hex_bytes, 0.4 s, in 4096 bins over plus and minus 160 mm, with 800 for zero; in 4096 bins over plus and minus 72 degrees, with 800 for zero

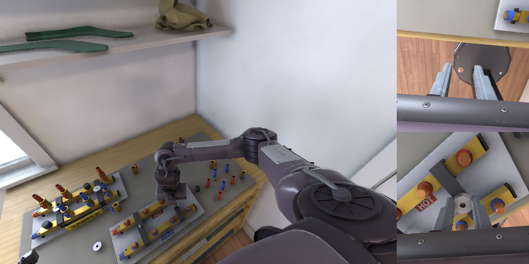R -100 684 312, 0 100 0, 100 0 5, 26. L -306 579 11, 0 100 0, 82 0 57, 33. Base. Camera 764, 0 67 74, 100 0 0

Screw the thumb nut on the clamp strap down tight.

7FF7FA801800800800A778027FC801800800800B3E800800800
